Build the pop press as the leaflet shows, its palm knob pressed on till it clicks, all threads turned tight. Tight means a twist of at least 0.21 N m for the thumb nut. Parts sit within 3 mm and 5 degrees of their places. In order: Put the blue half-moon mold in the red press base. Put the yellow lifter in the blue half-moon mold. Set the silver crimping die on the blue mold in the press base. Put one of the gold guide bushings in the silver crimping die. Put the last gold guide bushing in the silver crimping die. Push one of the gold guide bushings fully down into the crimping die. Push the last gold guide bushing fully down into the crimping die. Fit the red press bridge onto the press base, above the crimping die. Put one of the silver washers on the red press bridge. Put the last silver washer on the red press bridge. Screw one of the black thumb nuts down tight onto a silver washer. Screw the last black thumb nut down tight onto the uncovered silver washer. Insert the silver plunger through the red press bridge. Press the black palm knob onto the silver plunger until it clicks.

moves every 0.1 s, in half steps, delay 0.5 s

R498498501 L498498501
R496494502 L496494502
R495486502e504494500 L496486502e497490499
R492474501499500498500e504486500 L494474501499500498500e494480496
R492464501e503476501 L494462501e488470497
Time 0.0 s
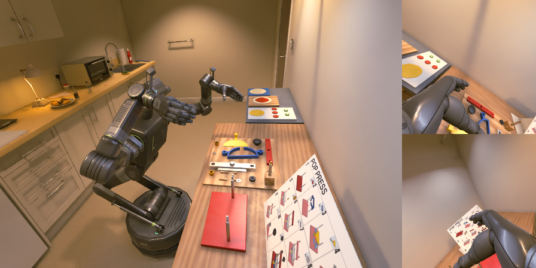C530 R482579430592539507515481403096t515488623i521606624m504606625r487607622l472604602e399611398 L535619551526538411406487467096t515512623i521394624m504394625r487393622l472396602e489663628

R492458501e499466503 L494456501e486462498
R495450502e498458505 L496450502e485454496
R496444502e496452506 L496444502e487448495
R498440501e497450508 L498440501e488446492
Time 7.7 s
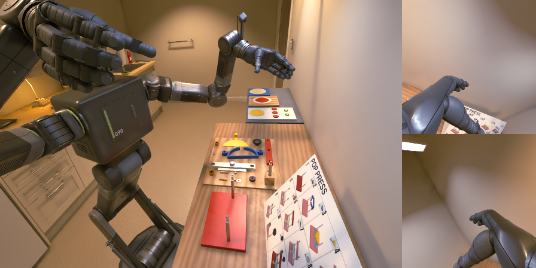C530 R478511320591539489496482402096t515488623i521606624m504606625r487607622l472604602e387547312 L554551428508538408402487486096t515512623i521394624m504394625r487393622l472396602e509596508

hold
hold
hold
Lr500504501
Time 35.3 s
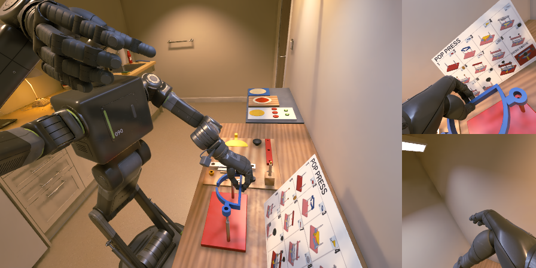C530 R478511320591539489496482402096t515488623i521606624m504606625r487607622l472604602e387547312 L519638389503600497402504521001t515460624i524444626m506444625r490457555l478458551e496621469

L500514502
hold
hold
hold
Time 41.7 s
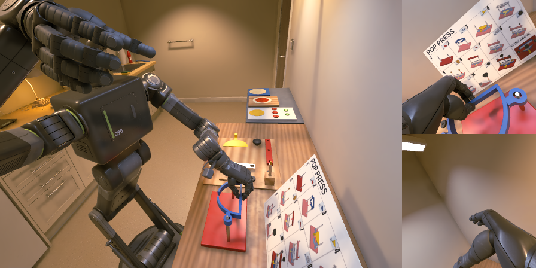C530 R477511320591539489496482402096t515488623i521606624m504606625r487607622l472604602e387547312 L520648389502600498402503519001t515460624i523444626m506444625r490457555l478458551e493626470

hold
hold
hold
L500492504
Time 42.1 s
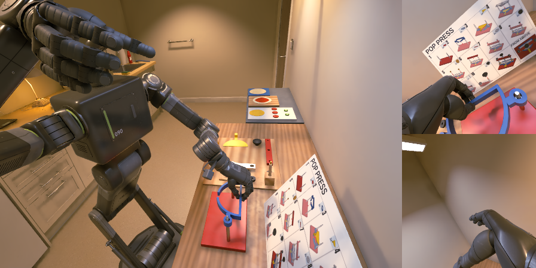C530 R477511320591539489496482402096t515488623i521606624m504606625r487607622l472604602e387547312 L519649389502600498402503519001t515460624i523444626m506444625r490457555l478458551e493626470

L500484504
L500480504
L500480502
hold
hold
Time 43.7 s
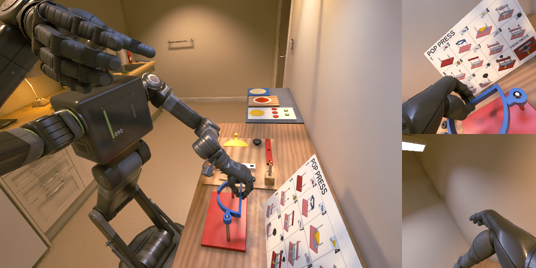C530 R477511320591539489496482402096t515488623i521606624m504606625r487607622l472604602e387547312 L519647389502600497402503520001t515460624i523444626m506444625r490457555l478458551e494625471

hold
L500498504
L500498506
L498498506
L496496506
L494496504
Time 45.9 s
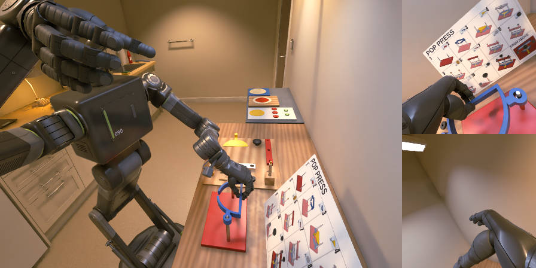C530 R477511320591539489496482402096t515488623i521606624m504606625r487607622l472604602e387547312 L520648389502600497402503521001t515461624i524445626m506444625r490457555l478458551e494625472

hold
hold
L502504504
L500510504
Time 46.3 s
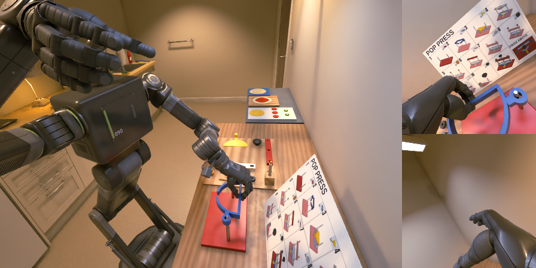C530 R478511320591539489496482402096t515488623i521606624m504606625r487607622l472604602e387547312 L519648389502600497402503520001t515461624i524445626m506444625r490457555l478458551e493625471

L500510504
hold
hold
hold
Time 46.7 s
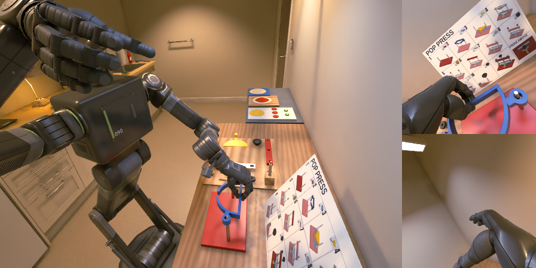C530 R477511320591539489496482402096t515488623i521606624m504606625r487607622l472604602e387547312 L519648388502600497402503521001t515461624i524445626m506444625r490457555l478458551e493625471

L498490502
L498482502
L500478502
L500482504
L500486504
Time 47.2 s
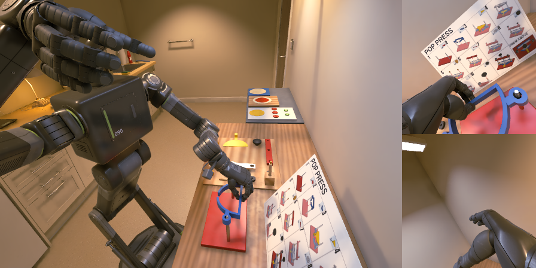C530 R477511320591539489496482402096t515488623i521606624m504606625r487607622l472604602e387547312 L519650389502600496402503520001t515461624i524445625m507444625r490457555l478458551e493626472

hold
L500496502
hold
hold
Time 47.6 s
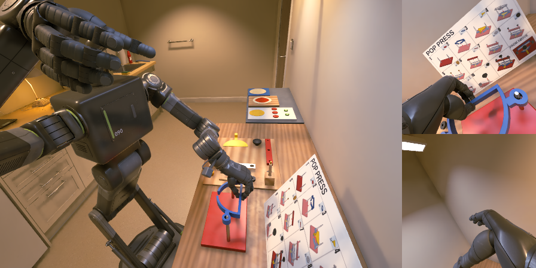C530 R478511319591539489496482402096t515488623i521606624m504606625r487607622l472604602e387547312 L519647389502600497402503521001t515461624i524445625m506444625r490457555l478458551e493625471

L500504502
L500510502500498500500
L500510502
L500502502500498500500
L500498502
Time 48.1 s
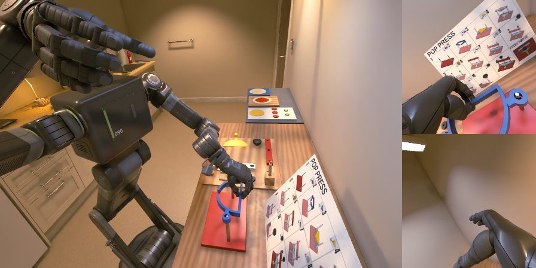C530 R477511320591539489496482402096t515488623i521606624m504606625r487607622l472604602e387547312 L519646389502600497402503521001t515461624i524445625m506444625r490457555l478458551e494625471

L502498502
hold
L502496504
L500496508
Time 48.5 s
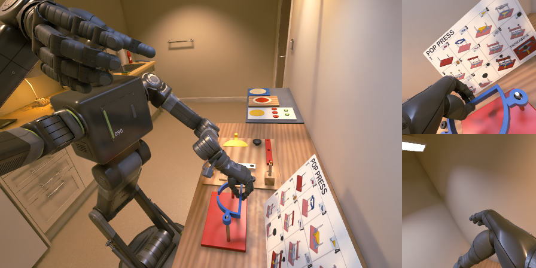C530 R477511320591539489496482402096t515488623i521606624m504606625r487607622l472604602e387547312 L520648388502600497402503520001t515461624i524445625m506444625r490457555l478458551e493625471

L498496508
L494498506
L492498502
L494498500
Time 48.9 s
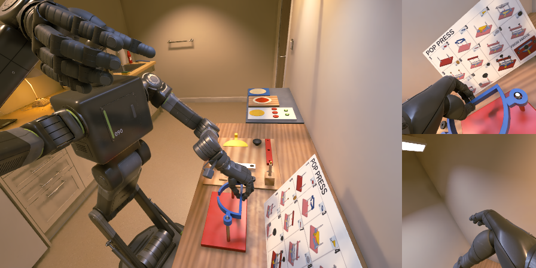C530 R477511320591539489496482402096t515488623i521606624m504606625r487607622l472604602e387547312 L520648388502600497402503519001t515461624i524445625m506444625r490457555l478458551e493625470

L496498496
L500498496
L502498496
L506498500
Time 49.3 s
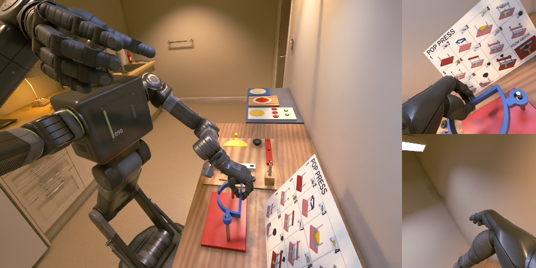C530 R478511320591539489496482402096t515488623i521606624m504606625r487607622l472604602e387547312 L519648389503600497402503519001t515461624i524445625m506444625r490457555l478458551e493625471

L506498504
L506498508
L504498510
L500498510
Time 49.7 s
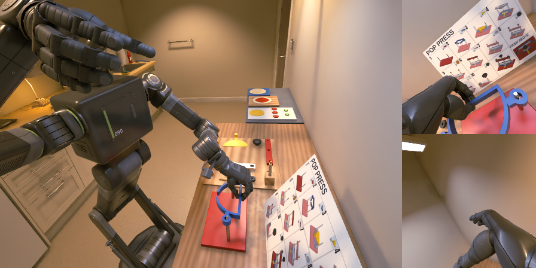C530 R478511320591539489496482402096t515488623i521606624m504606625r487607622l472604602e387547312 L519648388502600497402503519001t515461624i524445625m506444625r490457555l478458551e493625470

L496496510
L492498506
L492498502
L492498498e504496494
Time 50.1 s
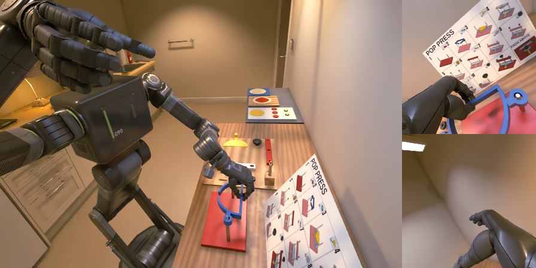C530 R477511319591539489496482402096t515488623i521606624m504606625r487607622l472604602e387547312 L520648388502600497402503519001t515461624i524445625m506444625r490457555l478458551e493625470

L494498496
L500498498
L504498502
hold
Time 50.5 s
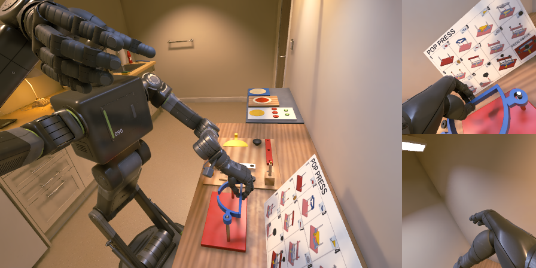C530 R478511320591539489496482402096t515488623i521606624m504606625r487607622l472604602e387547312 L520648389502600497402503519001t515461624i524445625m506444625r490457555l478458551e493626471

hold
hold
L500504502
L500510502
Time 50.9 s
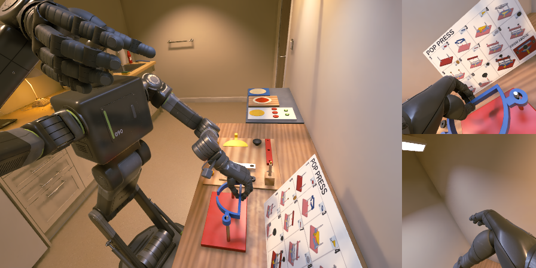C530 R478511320591539489496482402096t515488623i521606624m504606625r487607622l472604602e387547312 L519648388502600497402503519001t515461624i524445625m506444625r490457555l478458551e494625470

hold
L500502504
hold
hold
hold
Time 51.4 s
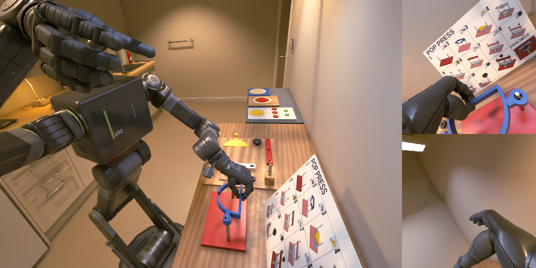C530 R477511320591539489496482402096t515488623i521606624m504606625r487607622l472604602e387547312 L520648388502600497402503519001t515461624i524445625m506444625r490457555l478458551e494625471

L498520502
L498546502
L498566504502500502500
L500568504
L500568502
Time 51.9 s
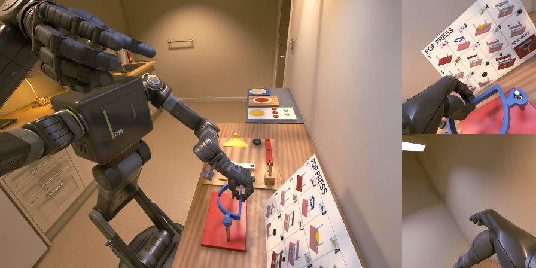C530 R477511320591539489496482402096t515488623i521606624m504606625r487607622l472604602e387547312 L520650389502600497402503519001t515461624i524445625m506444625r490457555l478458551e493626471

L498566502e486514507
L498552502
L500534504
L500516504
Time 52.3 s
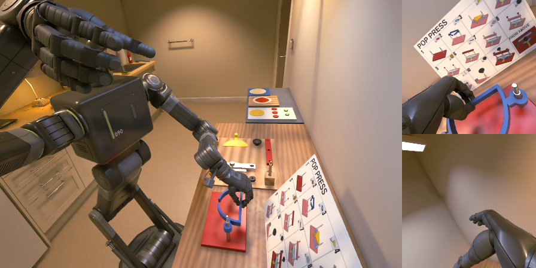C530 R477511320591539489496482402096t515488623i521606624m504606625r487607622l472604602e387547312 L520659389502600498402502519001t515461624i524445625m506444625r490457555l478458551e491628472

hold
hold
hold
Lt503475489i497515494m499513493
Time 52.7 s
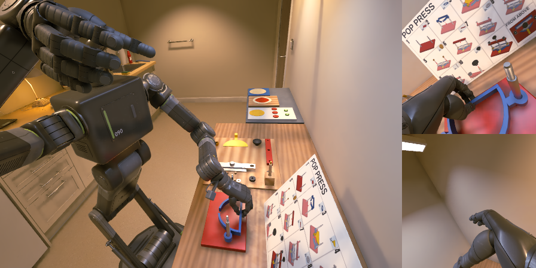C530 R478511320591539489496482402096t515488623i521606624m504606625r487607622l472604602e387547312 L520671389502600498402502519001t515461624i524445625m506444625r490457555l478458551e488631474

Lt500499500i500501500m500501500
Lt500501500i499499500m500499500
Lt499501500i499498500m499498500
L498498502t500501499i499498499m500498499
Lt500501499i500498499m500498499
Lt500508500i500493500m500493500r500502504l500502502
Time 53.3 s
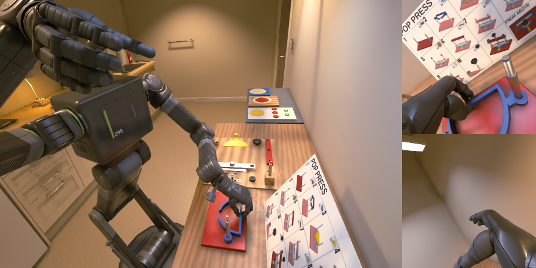C530 R477511319591539489496482402096t515488623i521606624m504606625r487607622l472604602e387547312 L520673389502600498402502519002t516462625i525445626m507444625r490457555l478458551e487632474

Li500493500m500493500l501503503
Lr500502507l501502505
Lr500500504
Lr500500502l500501503
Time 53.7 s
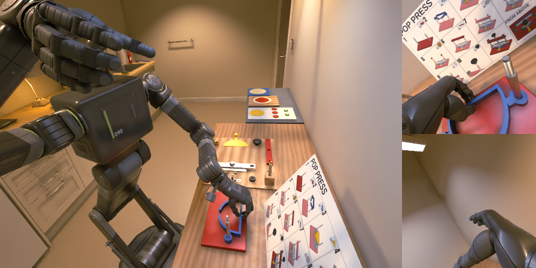C530 R477511320591539489496482402096t515488623i521606624m504606625r487607622l472604602e387547312 L520673389502600498402502519008t515464625i524442625m507441625r490457555l478458551e488632474

Lr500500502l500500502
hold
Lr500500502l501500502
L500494502r500500502
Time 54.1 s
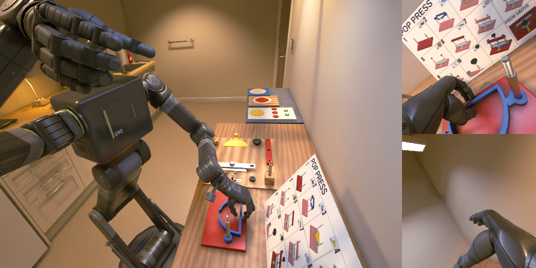C530 R477511320591539489496482402096t515488623i521606624m504606625r487607622l472604602e387547312 L519673389502600498402502519021t515471625i524435625m507435625r490459560l479461554e487632474

L500486502l500500501
L500472502r500501501
L500456502
L500458504
L500474504
L498492504
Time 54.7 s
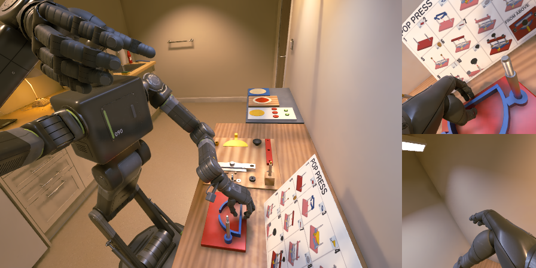C530 R477511320591539489496482402096t515488623i521606624m504606625r487607622l472604602e387547312 L519673389502600498402502519023t515472625i524435625m507434625r490459565l479462559e488632474

hold
hold
hold
L500498502
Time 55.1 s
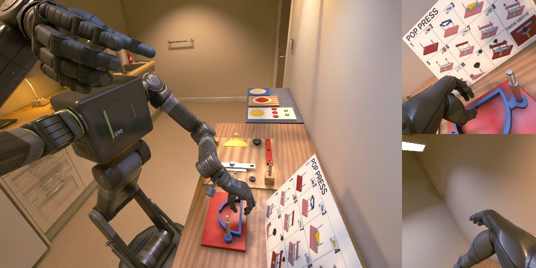C530 R477511319591539489496482402096t515488623i521606624m504606625r487607622l472604602e387547312 L520666388502600498402502519023t515472625i524435625m507434625r490460566l478461559e489630473

Lt500501500i500498501m499501500
Lt500509502i499488503m499508496
Lt499523502i497474502m498518478
Lt500533499i494467498m499520462
Lt500530496i494473496m502512462
Li494486496m501504476
Lm500501490
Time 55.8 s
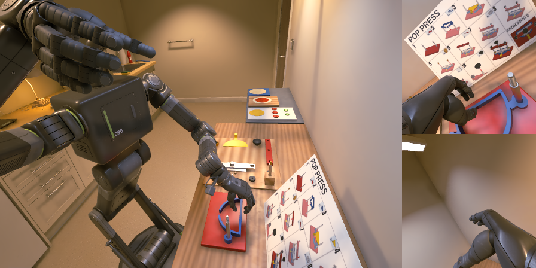C530 R477511319591539489496482402096t515488623i521606624m504606625r487607622l472604602e387547312 L519665389502600498402502519023t515472625i524434625m507434625r490460566l478461559e489630473

Li498498499m500500495
Lm500500496
hold
Lm500500499
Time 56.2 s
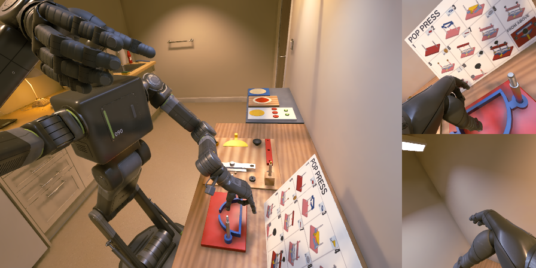C530 R477511320591539489496482402096t515488623i521606624m504606625r487607622l472604602e387547312 L520665389502600498402502519061t515504625i519399626m506456587r490460566l478461559e489630473

hold
Lt500498501i500501500
L500480506500504500500t500488501i500506501
L500454508500510500500t500483502i500511501
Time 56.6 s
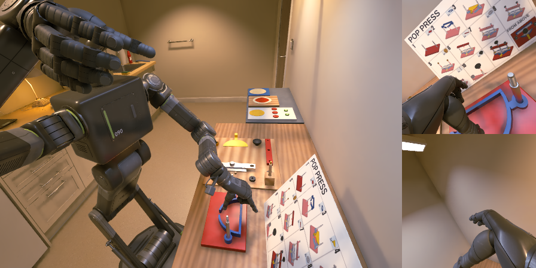C530 R477511319591539489496482402096t515488623i521606624m504606625r487607622l472604602e387547312 L520665389502600498402502519070t515512623i515397625m506457576r490460566l478461559e489630473

L503424522500518500500t500487500i500509499e531474525
L504406540500524500500t500489500i500506499e540466542
L507400564500528500500t500489500i500507499
L509408582500530502500t500488500i500511500
L510422598500532502500t500489500i500511500
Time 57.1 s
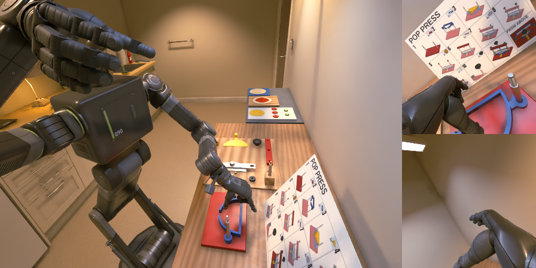C530 R477511319591539489496482402096t515488623i521606624m504606625r487607622l472604602e387547312 L519665389502600498402502520064t515508624i515401626m506457575r490460566l478461559e489630473

L512436609502532502500t500492500i500512500
L512448615502532500500t501495499i501507499m500500499
L511458617502530500500t502478494i503523494m500500497r500499498l500499498
L513466621500530502500t500499500i500502500m500499500r500500501l500499500e482444643
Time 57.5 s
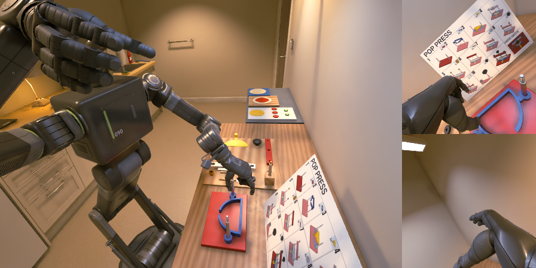C530 R478511320591539489496482402096t515488623i521606624m504606625r487607622l472604602e388547312 L521646397501600498407502537038t515489625i515414625m506457575r490460566l478461559e496625481

L513474623500530502500t501488497i501513497m500500499r500500499l501500500
L513480623500530502500t499510503i498490503m500500502r500500501l501500501
L513486625500532500500
L511490625500530500500t499510502l500500501
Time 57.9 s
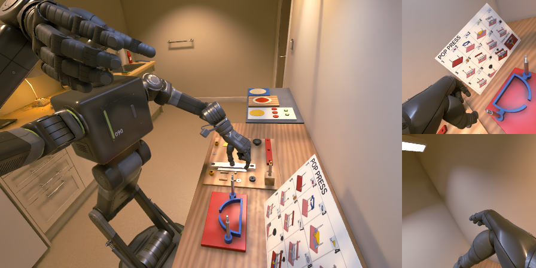C530 R478511320591539489496482402096t515488623i521606624m504606625r487607622l472604602e387547312 L523634418501600498417502556021t515478624i516428625m506457574r490460566l478461559e499618502

L511494625502530500500
L511498623502530502500
L513502621500532502500
L515506619500530500500e445340528
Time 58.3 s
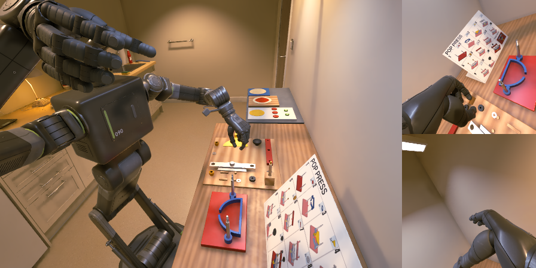C530 R478511320591539489496482402096t515488623i521606624m504606625r487607622l472604602e387547312 L526629442500600498430501572012t516472624i516434625m506457574r490460565l479461559e494606531

L517508621500530498500
L515514621500530498500
L515520621500530500500
L513524619500532500500
